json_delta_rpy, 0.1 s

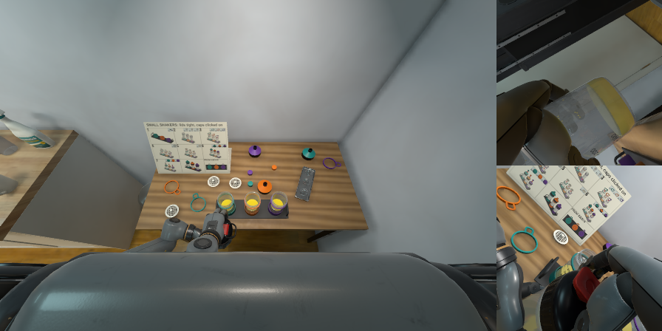R 243 117 1003, -2 -10 -100, 100 5 -2, 90, tips 17 -10 122, 28 96 126, 6 98 125, -17 93 122. L 254 100 875, 46 -85 -24, 89 45 11, 50, tips 18 -10 122, 27 -81 124, 6 -73 127, -15 -79 120. Base. Head 0 58. Camera 119 0 1656, 53 0 -85, 0 -100 0

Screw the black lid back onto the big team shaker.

{"right": {"grip": 0.79, "thumb": {"thumb_x": 0.9, "thumb_y": -13.8, "thumb_z": -0.2}, "index": {"index_x": 0.5, "index_y": 9.7, "index_z": -0.4}, "middle": {"middle_x": 0.0, "middle_y": 8.5, "middle_z": 1.0}, "ring": {"ring_x": 0.0, "ring_y": 2.1, "ring_z": -0.1}}, "left": {"grip": 0.37, "index": {"index_x": -0.1, "index_y": -1.2, "index_z": 0.7}}}
